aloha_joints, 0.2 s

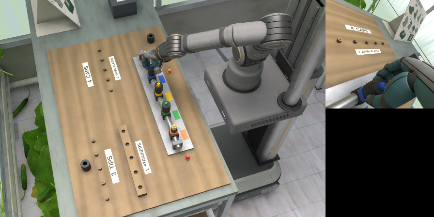R joints 90 -33 78 135 7 30 50, 393 -99 93, 0 0 -100, 47 -88 0, 23, tips 12 21 104, 20 57 105, 6 56 105. Torso joints 511. Base. Camera 626 767 1135, -17 -54 -82, -95 30 0
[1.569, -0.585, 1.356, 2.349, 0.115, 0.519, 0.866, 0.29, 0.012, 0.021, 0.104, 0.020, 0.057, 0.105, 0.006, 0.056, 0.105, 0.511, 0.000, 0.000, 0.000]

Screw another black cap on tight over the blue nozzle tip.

[1.863, -0.848, 1.578, 2.088, 0.248, 0.987, 1.351, 0.10, 0.014, 0.035, 0.100, 0.019, 0.050, 0.103, 0.005, 0.048, 0.102, 0.511, 0.000, 0.000, 0.000]
